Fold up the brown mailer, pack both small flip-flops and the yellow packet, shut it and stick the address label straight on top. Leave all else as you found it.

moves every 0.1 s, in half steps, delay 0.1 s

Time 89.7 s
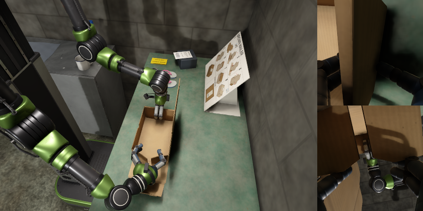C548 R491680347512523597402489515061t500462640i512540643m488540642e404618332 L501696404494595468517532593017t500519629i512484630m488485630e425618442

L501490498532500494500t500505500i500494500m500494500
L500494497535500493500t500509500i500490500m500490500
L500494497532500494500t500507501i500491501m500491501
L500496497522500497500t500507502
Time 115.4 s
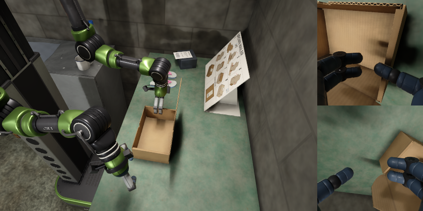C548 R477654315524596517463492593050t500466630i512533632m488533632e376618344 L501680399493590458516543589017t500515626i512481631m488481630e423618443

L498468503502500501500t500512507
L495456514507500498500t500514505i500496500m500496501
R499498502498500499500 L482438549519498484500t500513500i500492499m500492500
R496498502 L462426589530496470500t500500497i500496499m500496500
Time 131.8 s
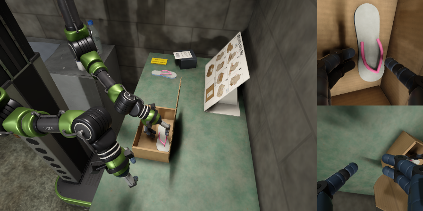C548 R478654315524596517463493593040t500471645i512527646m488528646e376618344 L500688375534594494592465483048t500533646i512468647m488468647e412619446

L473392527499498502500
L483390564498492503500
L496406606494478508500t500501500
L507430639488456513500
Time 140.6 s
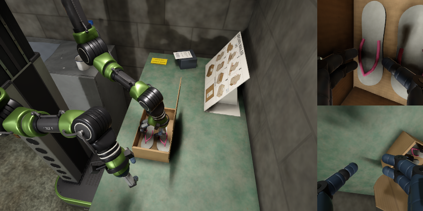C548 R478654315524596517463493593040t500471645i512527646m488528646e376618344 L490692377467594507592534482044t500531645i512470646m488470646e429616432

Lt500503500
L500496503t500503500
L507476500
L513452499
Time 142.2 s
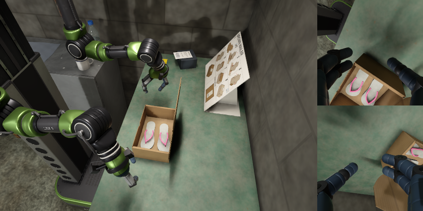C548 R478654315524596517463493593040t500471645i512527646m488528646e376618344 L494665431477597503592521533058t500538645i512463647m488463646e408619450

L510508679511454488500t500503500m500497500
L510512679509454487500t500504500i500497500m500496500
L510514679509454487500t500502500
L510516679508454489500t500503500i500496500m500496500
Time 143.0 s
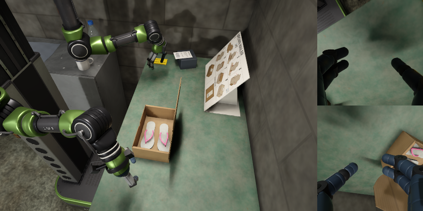C548 R478654315524596517463493593040t500471645i512527646m488528646e377618344 L498670490489599501564507577073t500546645i512456647m488456646e411619450

L509532676505442486500m500497500
L509538676505440486500t500503500i500497500m500497500
L510552669503440485500
L509560653502446487500t500501500
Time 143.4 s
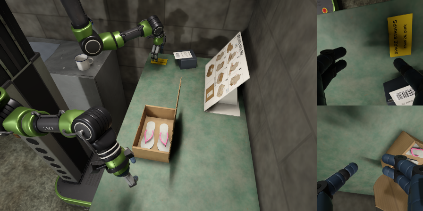C548 R478654315524596517463493593040t500471645i512527646m488528646e376618344 L500676519496600500535502594079t500549645i512453647m488453646e422618457

L503548607502462491500
L500526557
hold
hold
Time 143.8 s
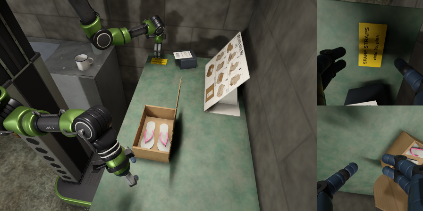C548 R478654316524596517463493593040t500471645i512527646m488528646e376618344 L501683533500600499519501598080t500549645i512452647m488452646e429616464

hold
hold
hold
L497540500
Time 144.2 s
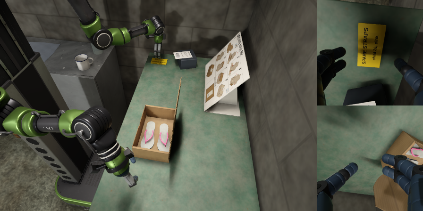C548 R478654315524596517463493593040t500471645i512527646m488528646e376618344 L501683533500600500519500598080t500549645i512452647m488452646e429616464

L496576499
L496584499
L497564498
L498538499
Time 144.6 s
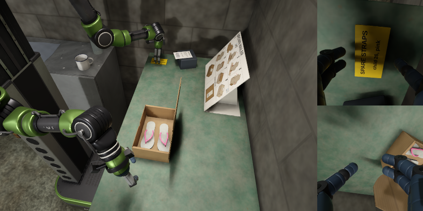C548 R478654315524596517463493593040t500471645i512527646m488528646e376618344 L501695533500600500519500598080t500549645i512452647m488452646e431615466

L497522498t500496500i500504500m500504500
L498510499t500488500i500512500m500512500
Lt500488500i500512500m500512500
Lt500488500i500512500m500512500
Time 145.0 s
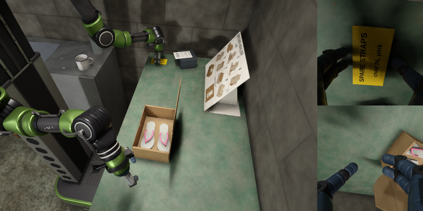C548 R478654315524596517463493593040t500471645i512527646m488528646e376618344 L500698533500600500519500598061t500540645i512461647m488461646e431615466

Lt500498500i500502500m500502500
Lt500494499i500504499m500504499
Lt500489498i500508499m500508499
Lt500487497i500510498m500510498
L498496499t500486497i500511498m500511498
L498484499i500512498
L498468499t500487498
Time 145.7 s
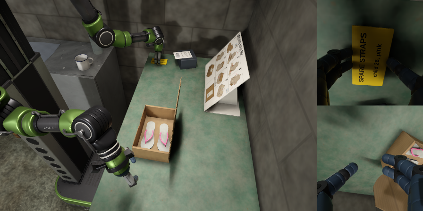C548 R478654315524596517463493593040t500471645i512527646m488528646e376618344 L501698533500600500519500598054t500536645i512464646m488464646e431615466

L498444499m500511499
L496426492500504500500
L495418456502518501500
L493420415502536501500
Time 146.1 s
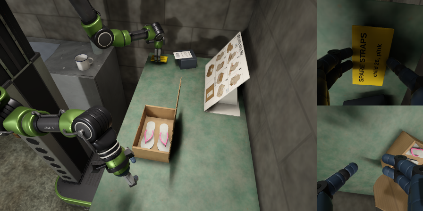C548 R478654315524596517463493593040t500471645i512527646m488528646e376618344 L501688532500600500520500598054t500536645i512465646m488465646e428616463

L490434378502550501500
L490448358502554501500
L488460347502554501500
L489468343500550500500
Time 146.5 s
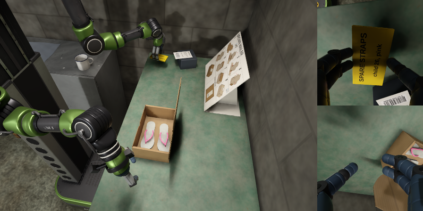C548 R478654315524596517463493593040t500471645i512527646m488528646e376618344 L500678513499600502545498589054t500536645i512465646m488465647e415619452

L489474343498546499500
L489476343498544499500
L489480343498542499500
L489480343498540499500
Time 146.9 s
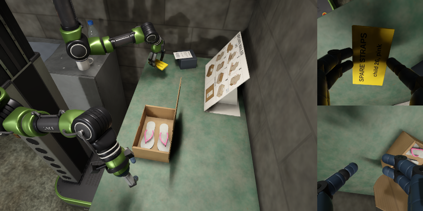C548 R478654315524596517463493593040t500471645i512527646m488528646e376618344 L499673487500600503567498574054t500536645i512465646m488465647e402619448

L489482343498538499500
L489484343498538499500
L489486343497538498500
L490486341497538498500
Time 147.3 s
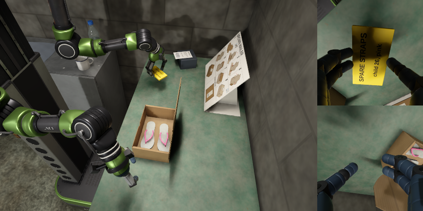C548 R478654315524596517463493593040t500471645i512527646m488528646e377618344 L497670460501600503582497557054t500536645i512465646m488465647e395618450

L490486341497538498500
L490486341497538498500
L490488341498538496500
L489490340498540496500
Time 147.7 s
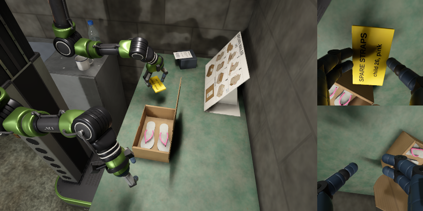C548 R478654315524596517463493593040t500471645i512527646m488528646e377618344 L496668434504600502592496538054t500536645i512465646m488465647e397618454

L489490340498542496500
L490490341498544496500
L490490341498548496500
L492490340499550494500
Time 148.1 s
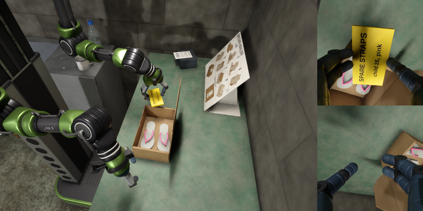C548 R478654315524596517463493593040t500471645i512527646m488528646e377618344 L495666408507600502599493515054t500536645i512465646m488465647e404619453

L492494340499552492500
L493496348497548490500
L492498392498534493500
L496498442
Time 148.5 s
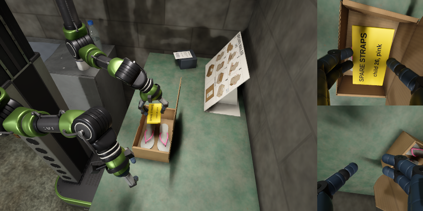C548 R478654315524596517463493593040t500471645i512527646m488528646e376618344 L495665382511599499598489486054t500536645i512465646m488465647e412619446

hold
hold
hold
hold
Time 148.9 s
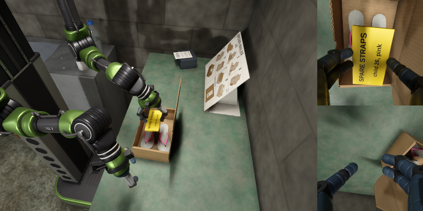C548 R478654315524596517463493593040t500471645i512527646m488528646e376618344 L494665377512599498598488482054t500536645i512465646m488465647e413619445

L506540499
L512580497
L512614497
L508618499
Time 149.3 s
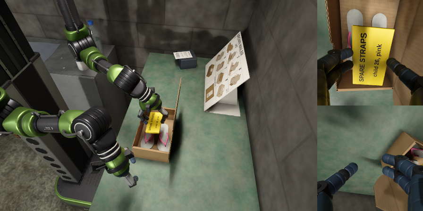C548 R478654315524596517463493593040t500471645i512527646m488528646e376618344 L496673377512599498598488482054t500536645i512465646m488465647e414619444

L502594501
L499562502
L499532502
L499518502t500490499i500508499m500508499
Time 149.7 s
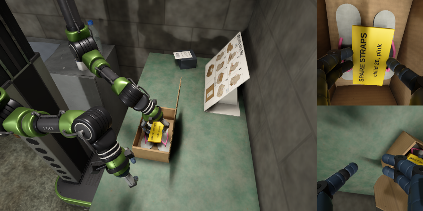C548 R478654315524596517463493593040t500471645i512527646m488528646e376618344 L497688377512599498598488482054t500536645i512465646m488465647e415619443

Lt500497500i500503500m500503500
L499504502t500501500i500499500m500499500
Lt500502500i500498500m500498500
Lt500503500i500497500m500497500
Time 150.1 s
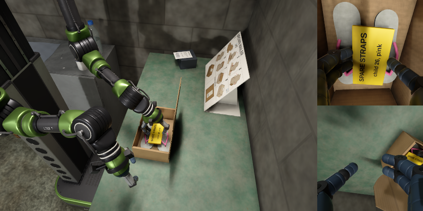C548 R478654315524596517463493593040t500471645i512527646m488528646e376618344 L497690377512599498598488482057t500538645i512463647m488463647e415619443

Lt500504500i500496500m500496500
Lt500507500i500493500m500492500
Lt500506500i500494500
hold
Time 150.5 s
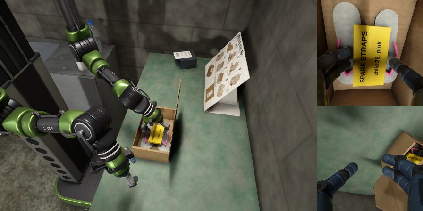C548 R478654315524596517463493593040t500471645i512527646m488528646e376618344 L497690377512599498598488482068t500543645i512458647m488458647e415619443

hold
L497494500
L494474501
L492450501
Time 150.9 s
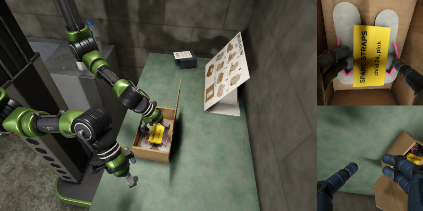C548 R478654315524596517463493593040t500471645i512527646m488528646e376618344 L497689377512599498598488482073t500545645i512456647m488455647e415619443

L488430503
R499492504498496499500 L484418508t500496500i500504500m500504500
R510456527489476487500 L484406525494490501500i500503500m500503500
R524416555479454477500 L488400546488478503500i500503500m500503500
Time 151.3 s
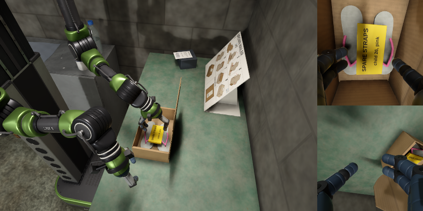C548 R478653315524596517462494592040t500471645i512527646m488528646e376618344 L495678378512599498598488482070t500544645i512457647m488457647e412619446

R537394585471442471500 L496414566477452508500i500501500m500501500
R549390606471442471500 L502438578466430512500t500495500i500504500m500504500
R558400617473448475500 L506464586460414520500t500497500m500503500
R565408625475452477500 L511480590457408525500t500495500i500505500m500505500
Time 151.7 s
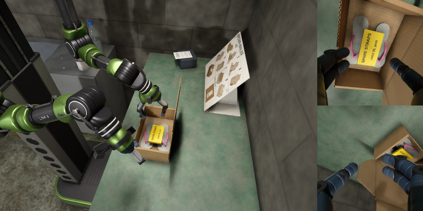C548 R485637329534593511436514576040t500471645i512527646m488528646e375618341 L494665388510599486599492512063t500540645i512460647m488459647e407619451

R569416628475456479500 L511494593457406531500t500495500i500505500m500505500
R571420629474456478500 L511504590459408535500t500495500i500505500m500505500
R573426631473454480500 L511514583462410539500t500495500i500505500m500505500
R577434629468452479500 L508524573462412544500t500495500i500505500m500505500
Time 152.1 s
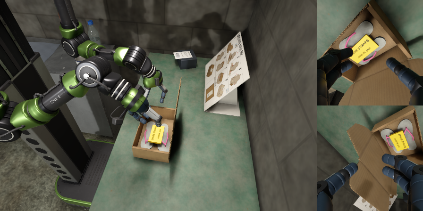C548 R497623350543590507422533553040t500471645i512527646m488528646e386619340 L496664402505594465578518560052t500534645i512466647m488465647e404619452

R586450623465450479500 L507534558463414550500t500495500i500505500m500505500
R590468611465452479500 L505538541465420551500t500499500i500501500m500501500
R569484575476466485500 L502528524477444538500t500496499i500504499m500504499
R536494539487482491500 Lt500499500i500502500m500503500
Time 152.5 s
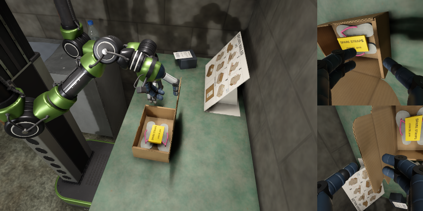C548 R511615370552586502416550522040t500471645i512527646m488528646e399619345 L497669411502585447532550580044t500530645i512470647m488469647e408619450

L499504502497490508500t500495499i500504499m500504499
R497498500 Lt500501500i500501500m500501500
L497498498
Lt500502501
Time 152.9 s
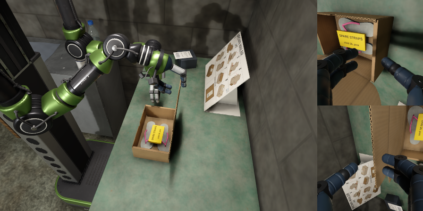C548 R514614373554584502417553516040t500471645i512527646m488528646e400619345 L497670412501583444523554581038t500528645i512473646m488472646e409619449

hold
hold
hold
hold
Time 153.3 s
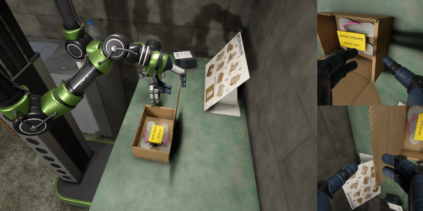C548 R514614373554584502417553516040t500471645i512527646m488528646e400619345 L498670412501583444523554581040t500529646i512473646m488472646e409619449

R496498499 L497498500
hold
hold
hold
R506524499t500504500i500497500m500497500 L497528490t500499500
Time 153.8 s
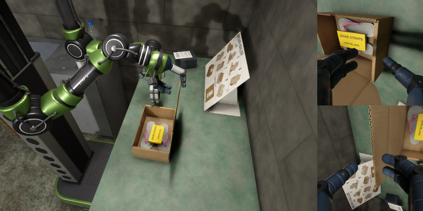C548 R514614373554584502417553516040t500471645i512527646m488528646e400619345 L497670412501583445523554581040t500529646i512473646m488472646e409619449

R511548498t500505500i500496500m500496500 L497556483t500493498i500504499m500504499
R510556497t500505500m500496500 L495570479t500496500i500503500m500503500
R504548498t500505500i500496500m500496500 L494564481t500494498i500504499m500505499
R500532497t500505500i500496500m500496500 L495546486t500484495i500512497m500512497
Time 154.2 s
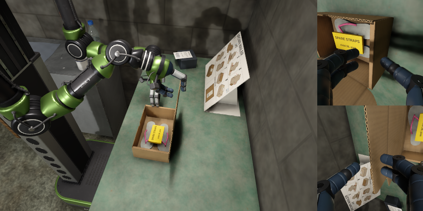C548 R516621373554584502417553516031t500476645i512524646m488524646e398619344 L497679410501583444523554581033t500524645i512475646m488475646e409619449

R497520498t500505500i500496500m500496500 L496528495t500497501i500503501m500503501
Rt500505500i500496500m500496500 Lt500500502i500502501m500502501
Rt500505500i500496500m500496500 L497504500t500507503i500501502m500501502
Rt500505500i500496500m500496500 Lt500504501i500503501m500503501
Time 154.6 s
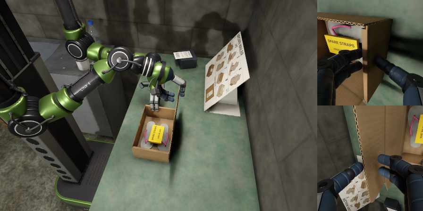C548 R516625373554584502417553516020t500482645i512519646m488519646e397619344 L497684409501583444523554581022t500519645i512480646m488480646e410619449

Rt500505500i500496500m500496500 Li500504500m500504500
Rt500505500i500496500m500496500 Li500505500m500505500
Rt500505500i500496500m500496500 Li500505500m500505500
Rt500505500i500496500m500496500 Li500505500m500505500
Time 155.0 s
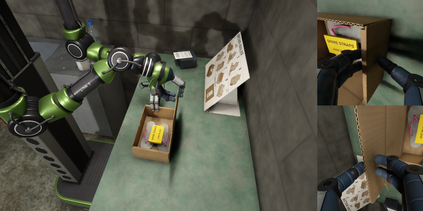C548 R516625373554584502417553516010t500488645i512515646m488515646e397619344 L497684409501583445523554581020t500522645i512485647m488485647e410619449

Rt500505500i500496500m500496500 Li500505500m500505500
Rt500499500i500501500m500496500 Li500505500m500505500
Rt500499499i500501500m500496500 Li500501500m500503500
Rt500508497i500495499m500496499 Lt500491497i500507497m500507497
Rt500522489i500484494m500488494 Lt500479491i500515492m500515492
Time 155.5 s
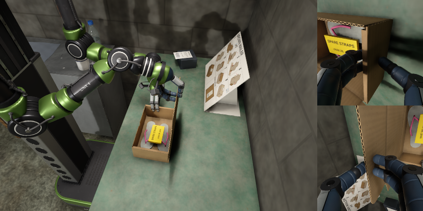C548 R516625373554584502417553516005t500489646i512514647m488510647e397619344 L497684408501583445523554581015t500522645i512489647m488489647e410619449

Rt500531480i500476488m500479488 Lt500470484i500523487m500523487
R494500501500500497500t500532478i500473486m500475486 Lt500472484i500524486m500524486
R483502503498500489500t500530480 L497502500i500524487m500524487
R466504505495500479500t500529480 L497504500t500474487
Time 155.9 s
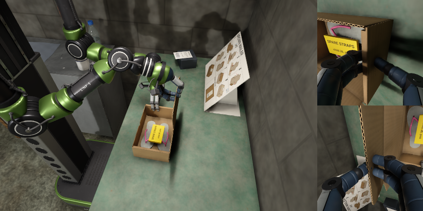C548 R516625373554584502417553516000t500495644i512511646m488510646e396619343 L497684409501583445523554581005t500514642i512492645m488492645e410619449

R450512508492500467500
R436520510492500457500m500475486
R431532509490500450500
R434544509489500447500 Li500525486m500525486
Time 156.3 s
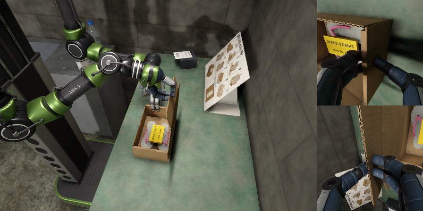C548 R508626375569573499428568515000t500494644i512511646m488510646e382619336 L497684409502583445523554581005t500514642i512492645m488492646e410619449

R441560506488498446500
R450572508488498446500
R461576506488498446500t500527482i500476487
R472574504488498446500
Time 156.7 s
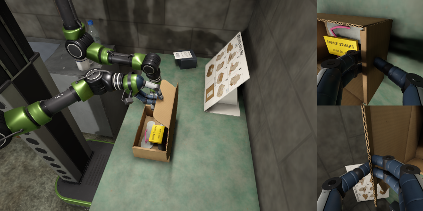C548 R499634376587549495452587510000t500497642i512510646m488510645e374617328 L497684409502583445523554581005t500514642i512492645m488492646e410619449

R482570501488498449500t500525484i500476486m500474485
R490566500488498452500
R498562499490498456500t500524486i500475486m500473485
R502554497493498462500
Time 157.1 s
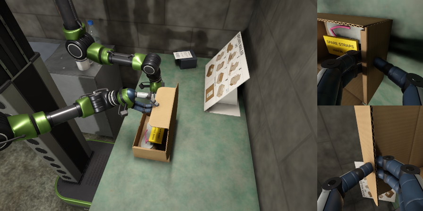C548 R497644377598521493479598504000t500498641i512510646m488511646e378618331 L497684408502583445523553581005t500514642i512492645m488492646e410619449

R500522497498498486500
R494486498503500517500t500523487i500475485m500471483
R494454498508500543500
R498434496511500556500
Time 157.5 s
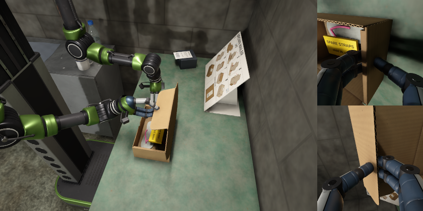C548 R497646377599515493485599503000t500498641i512510646m488511647e378618331 L497684408501583445523554581005t500514642i512492645m488492646e410619449

R506426495513500557500t500521487i500474484m500471482
R514428495511498553500t500517491i500478488m500476487
R511446498508498536500t500507497i500491496m500490496 Lt500476487i500526485m500526485
R506468499t500500499i500501500m500501500
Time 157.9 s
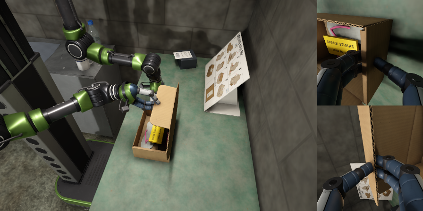C548 R499636376589546495455589509000t500497642i512510646m488511646e374617328 L497684408502583445523554581005t500514642i512492645m488492646e410619449

Rt500499499i500502500m500502500
Rt500498499i500503500m500503500
R497498500t500497500i500503500m500504500
Rt500486502i500509500m500509500
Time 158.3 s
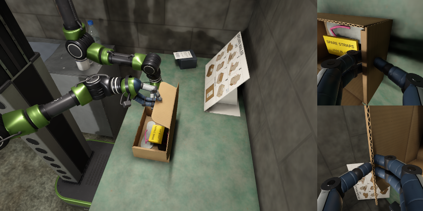C548 R499634376587550496451586510002t500494642i512514647m488514647e374617328 L497684408501583445523553581005t500514642i512492645m488492645e410619449

Rt500485503i500507500m500507500
Rm500504500
hold
R496498502t500495501i500503500m500502500
